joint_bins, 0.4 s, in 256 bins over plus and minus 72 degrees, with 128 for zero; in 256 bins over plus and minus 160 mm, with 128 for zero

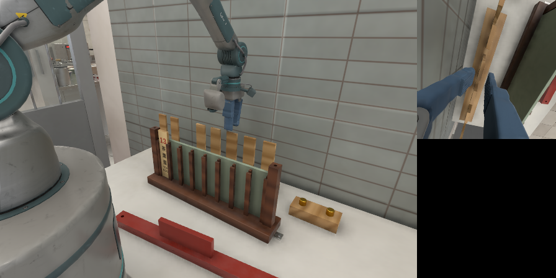R joints -17 53 81 0 46 -90, 647 188 224, -1 0 -100, -96 -29 1, 25. Torso joints 310. Base. Camera 102 -425 534, 54 74 -40, 80 -60 0

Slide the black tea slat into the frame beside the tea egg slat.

128 129 126 128 129 128 70 128 128 128 128
